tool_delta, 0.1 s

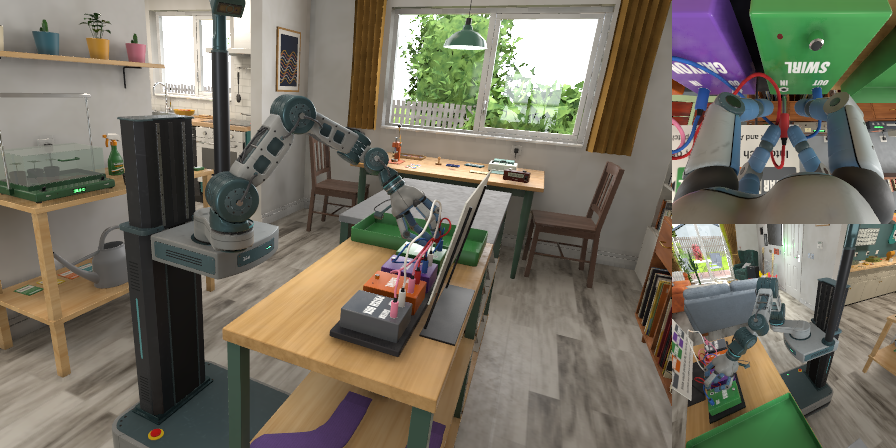R 295 388 1163, 64 71 -30, 75 -50 43, 33, tips 0 -32 157, 33 0 157, 0 19 156, -19 0 157. Base. Camera 517, 2 31 95, 100 -6 0

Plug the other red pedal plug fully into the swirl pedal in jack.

R501499502500500499485i500500500m500487493r513500494 B500500500
